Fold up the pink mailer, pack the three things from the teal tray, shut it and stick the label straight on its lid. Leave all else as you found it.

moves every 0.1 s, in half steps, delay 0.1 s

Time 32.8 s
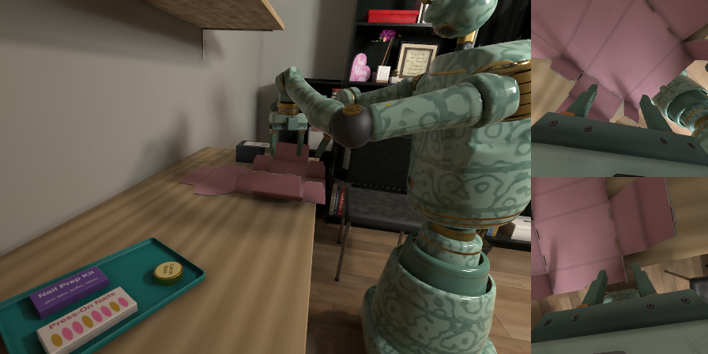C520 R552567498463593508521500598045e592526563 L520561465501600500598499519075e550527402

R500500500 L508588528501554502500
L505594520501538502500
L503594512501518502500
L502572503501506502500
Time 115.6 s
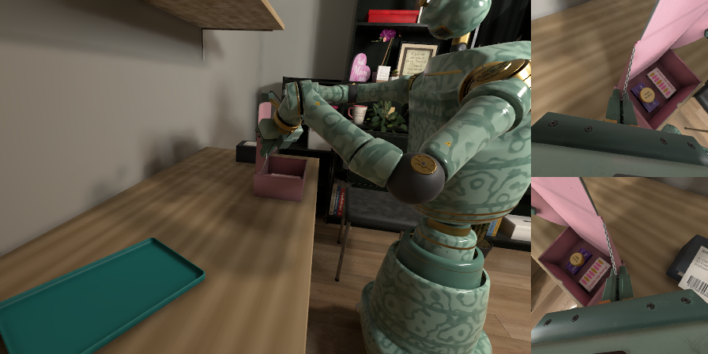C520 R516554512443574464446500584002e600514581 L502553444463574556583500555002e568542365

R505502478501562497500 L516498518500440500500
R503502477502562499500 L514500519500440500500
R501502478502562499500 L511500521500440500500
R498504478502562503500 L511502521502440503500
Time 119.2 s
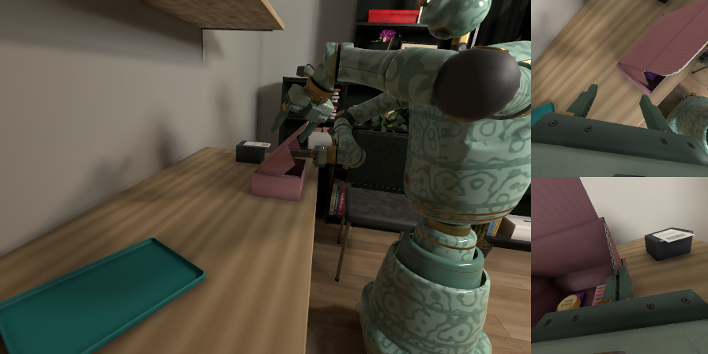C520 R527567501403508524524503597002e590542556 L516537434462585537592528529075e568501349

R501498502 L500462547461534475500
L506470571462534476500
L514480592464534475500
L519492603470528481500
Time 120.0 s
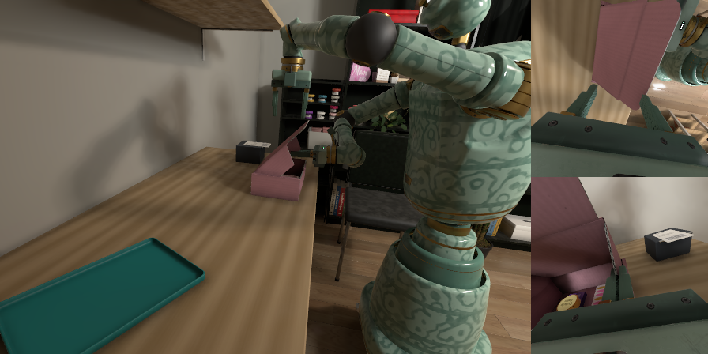C520 R527567501403508524525503597002e590542556 L520529466500600500598499479075e550483401

L509508530
L506504513
L501500506
hold
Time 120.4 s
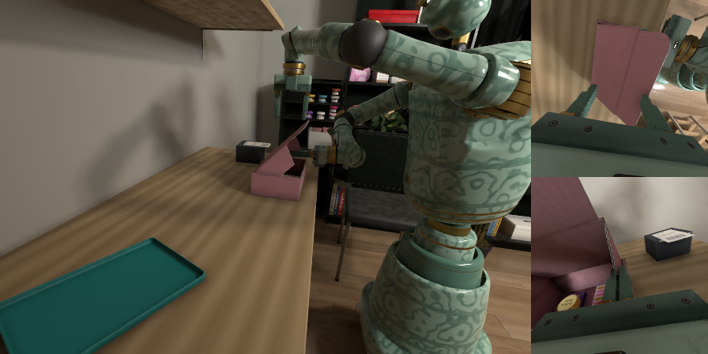C520 R527567501403508524525503597002e590542556 L522532475500600500598500479075e550484409

hold
hold
L499524506
L497548511
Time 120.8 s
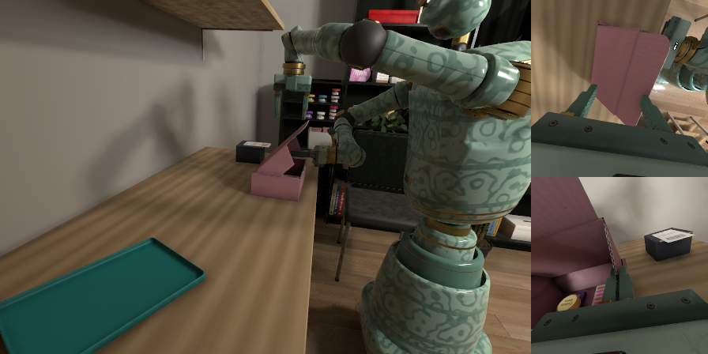C520 R527567501403508524525503597002e590542556 L522532475500600500598500479075e550484409

L507546507
L516530499
L517528497
L514532496
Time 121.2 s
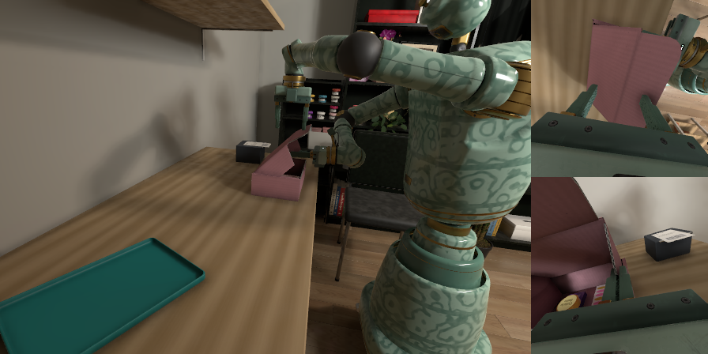C520 R527567501403507524525503597002e590542556 L523540476500600500598500479075e549489409

L517534497
L518532496
L512532497
L503532498
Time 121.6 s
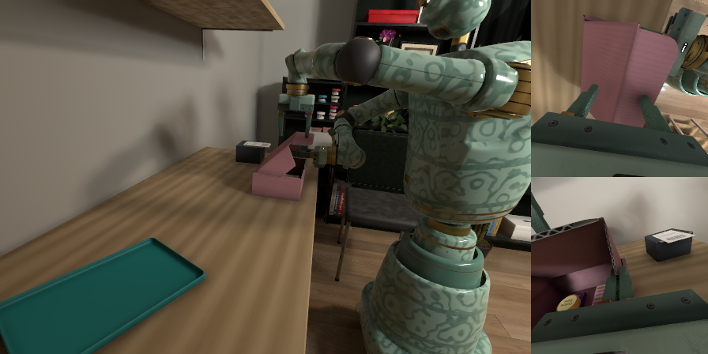C520 R527567501403506524524503597002e590542556 L526547476500600500598500479075e548493407

L497530499
L494526501500500504494
L493520500503500517500
L490514499505500527492
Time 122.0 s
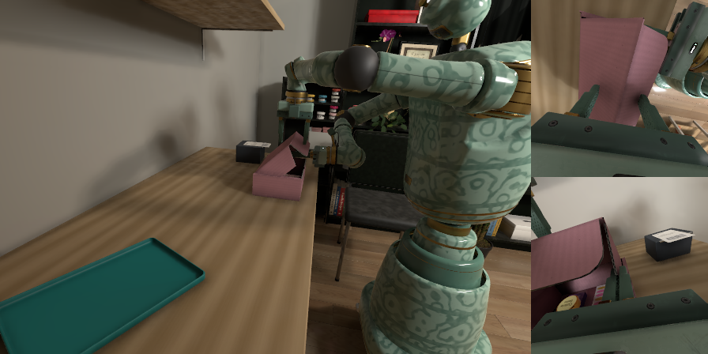C520 R527567501403507524524503597002e590542556 L525552476498600501598502479069e548496407

L491512501507500534500
L491510501507500534493
L491506501507500531500
L489504502505500527491
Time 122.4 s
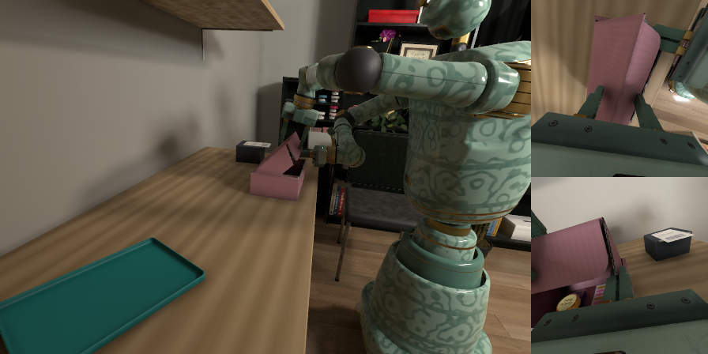C520 R527567501403508525525503597002e590542556 L524554476476597505595525480055e548497402

L492504502504500521500
L494504501504500514497
L497504499
hold
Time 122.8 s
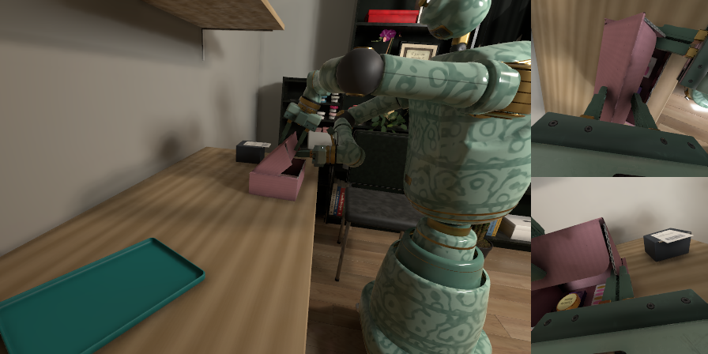C520 R527567502404508525526502597002e590542556 L522555477463593508591538480043e548498400

hold
L500502500498500501490
hold
hold
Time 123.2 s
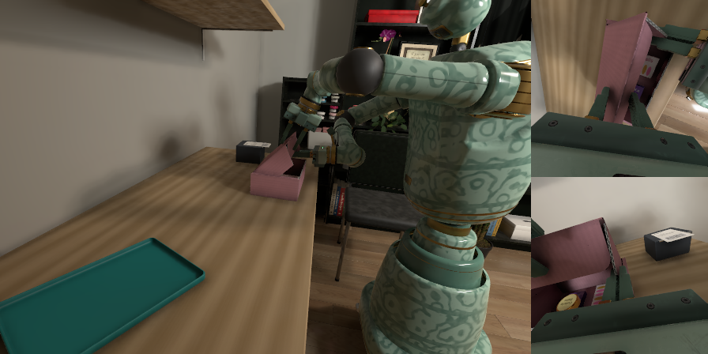C520 R527567501403508525525503597002e590542556 L522555477463592508590538480035e548498400

hold
R502496499499498503520
hold
R502498499
hold
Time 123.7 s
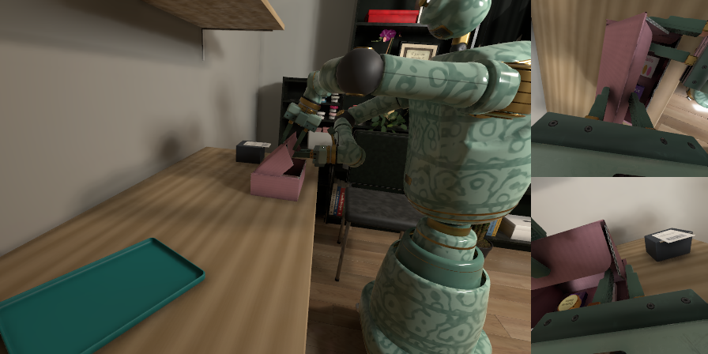C520 R527567501403508524524503597022e590542556 L522555477463592508590538480035e548498400

R526502493
R573506481
R586506506
R557498559
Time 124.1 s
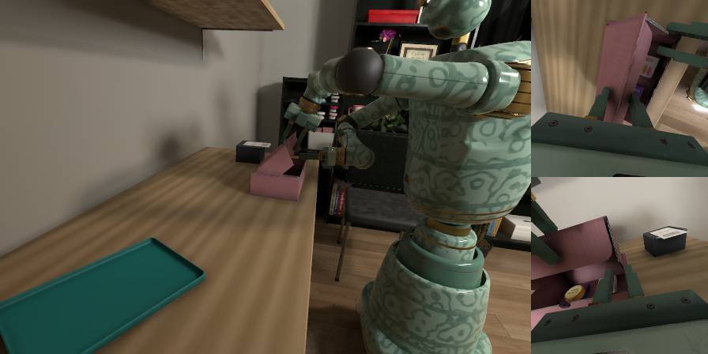C520 R537568499403508524524503597022e593547556 L522555477463592508590538480035e548498400

R524492589506498499500
R507490587519494493500
R494486570532490487500 L503508498502500508500
R484482554542486481500e494410548 L514522496505500520500e502504492
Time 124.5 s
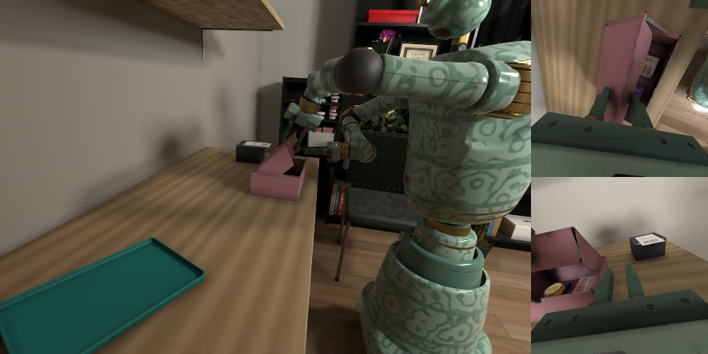C520 R542566516403509521520493598022e602541571 L522555477462592508590539480035e548498400

R479482546547484478500e490404537 L520532495506500529500e500510493
R477484542550484479500 L520534495507500531500
R477484542550484479500e515426533 L518532496505500520503
R477484542549484477500e534446536 L518528496502500503500
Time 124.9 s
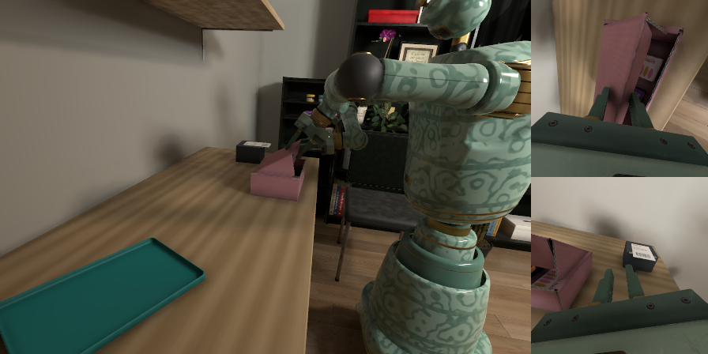C520 R537563526403518514505456589022e601521581 L526561476444582512580558483035e548501399

R478486541549482477500e543460535 L516526495497500488500
R478490541550482479500e542470530 L514524496494500475500
R477492542550482479500e535470523 L516518495490500461500
R477494542550482479500e530474519 L522516494487498445500
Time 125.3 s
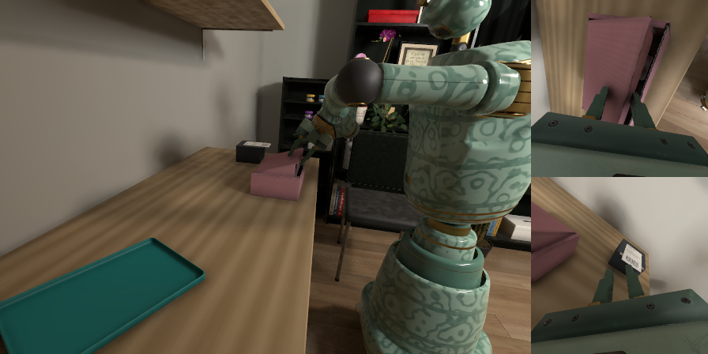C520 R532560536405530511485426566022e609511588 L529566475453588510586548481040e548503399

R478494541550482479500e519468512 L525516494487498440516
R478496541549482477500e514472508 L523516495489500448500
R477498540547484478500e510482505 L518520496493500462530
R480498536544484480500e507488503 L511524498494500475500
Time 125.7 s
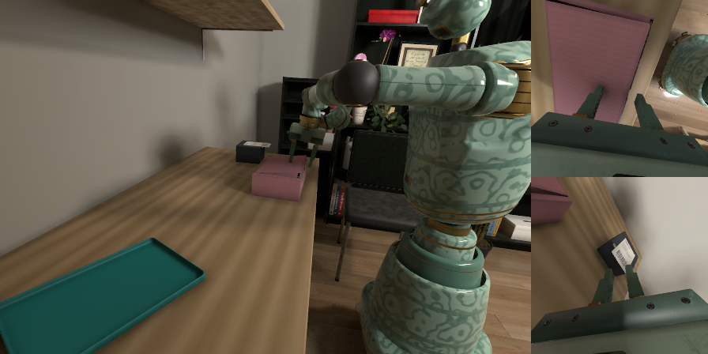C520 R527559545410541511464412532022e614505591 L534570474491600502597509479068e548504401

R486498527534488486500 L503520498496500486500
R492498517521492492500 L502510499
R498498508511496495500
R499498503
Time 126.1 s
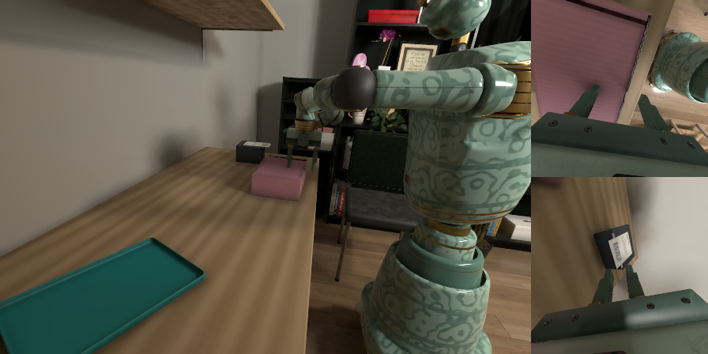C520 R524559550413547514454412509022e615502591 L534573474500600500598500479070e548506403

R500500500502500499500
hold
hold
hold
R479522501505502523500 L497470499500492500500
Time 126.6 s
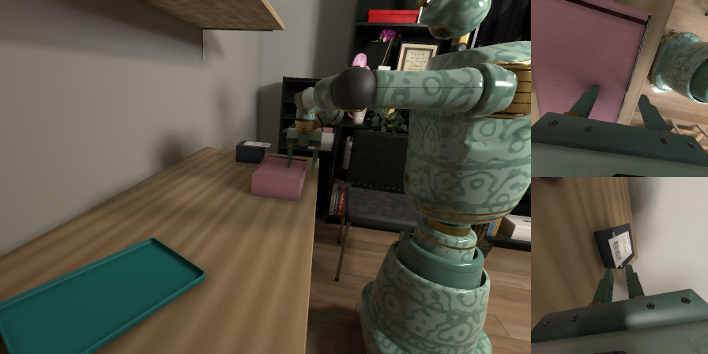C520 R524559551413547515453412508022e615501591 L534573474499600500598501479070e548506403

R461546501509502546500 L496440500500480500500
R450554503509500553500 L490442504502464499500
R445550503507500550500e455584457 L489460502502452499500
R448532504504500530500e460550461 L488470500500446500500
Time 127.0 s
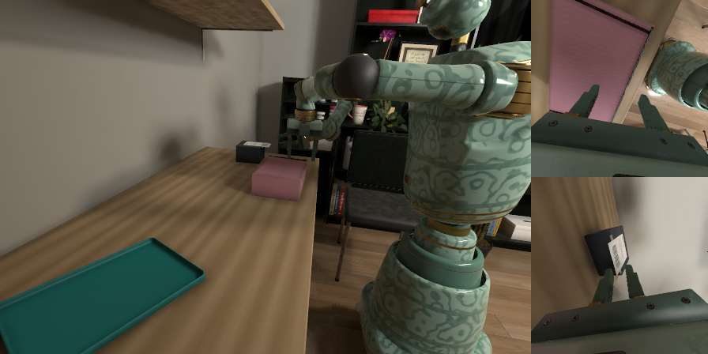C520 R516567551404522517478403503022e609515587 L533564474500600501600500494070e548500403

R455510504e471516476 L488470503501444502500
R474498504499500503500 L488470503501444502500
R491498501500500500478 L488470503501444502500
R500498500500500500500 L488470503501446502500
